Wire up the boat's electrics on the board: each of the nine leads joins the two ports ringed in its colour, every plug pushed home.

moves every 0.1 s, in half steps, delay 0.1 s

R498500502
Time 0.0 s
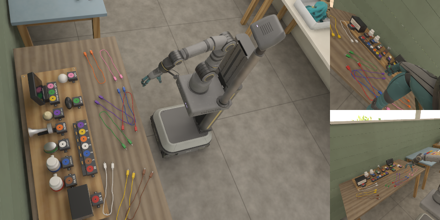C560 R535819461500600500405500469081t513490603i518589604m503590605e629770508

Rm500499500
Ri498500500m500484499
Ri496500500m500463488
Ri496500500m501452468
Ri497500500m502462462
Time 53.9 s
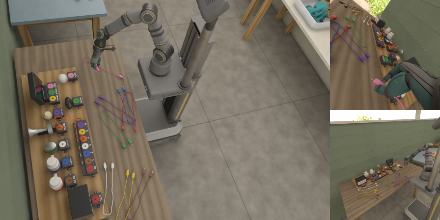C560 R450858506498600501456500410003t520527604i514548605m505538553e521763533

R407484486517460555500i502485494
R406492488512462556500t495515495i503483493
R408506488508462555500
R412522491506462555500
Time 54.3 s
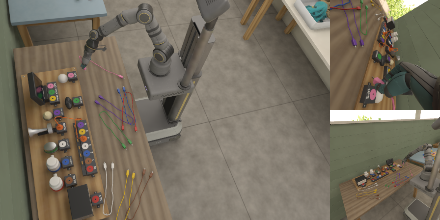C560 R431855503463593507481500402002t521529604i513549606m505538553e515767536

R428546494503464550500
R446564496501470543500t495516494
R467562499498482526500e469592569
R482550498e480570547
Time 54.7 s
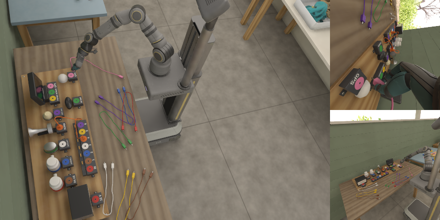C560 R416863501433574497505501400003t519528604i513549606m505538553e505785551

R492528500499498504500e489538522
hold
hold
Rt497516494
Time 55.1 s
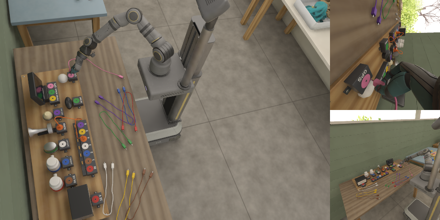C560 R414868501431572495507500400003t517528604i513550606m505538553e503790554

R500500498
hold
hold
hold
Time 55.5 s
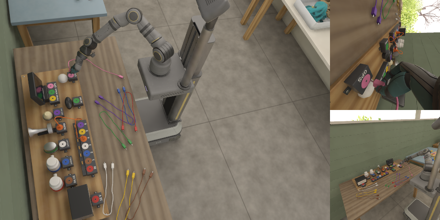C560 R414868501431572495507500400003t514528604i513550606m505538553e503790554

hold
hold
R500502500
R498506502
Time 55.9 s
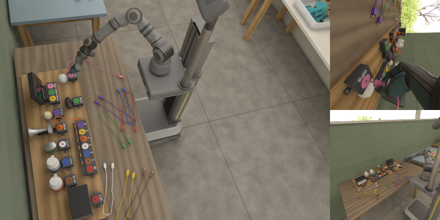C560 R414868501431572495507500400003t514528604i513550606m505538553e503790554

R497508503
R497510503e498516510
R498512502
R498512502t499516494i503482492
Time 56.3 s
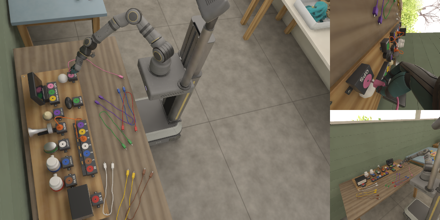C560 R413870501431572495507500400003t514528604i513550606m505538553e503791554

R500512500500500498500
R498508500501500484500e488494479
R498504502503500470500
R496502501503500460500
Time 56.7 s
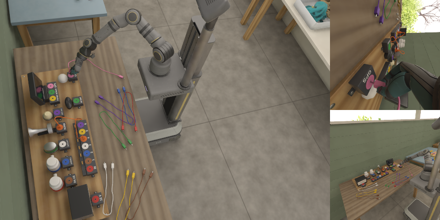C560 R413872501435576495507500400003t512528604i513549605m505538553e501792552

R494500501503500458500
R494500501504500456500
R493500503504500456500
R495502503505500456500t503516495
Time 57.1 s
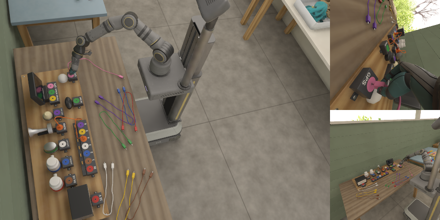C560 R413872501454589496508499400003t511528604i513549605m505538553e496791543

R497504503505500458500
R498502502504502472500
hold
R502502502501500496500
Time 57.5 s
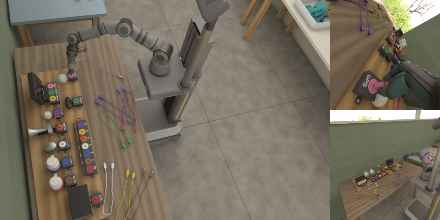C560 R413872501478598499507500400004t511527604i513549605m505538553e491797535

Rt504518494i503483493
R502504500500500498500
hold
hold
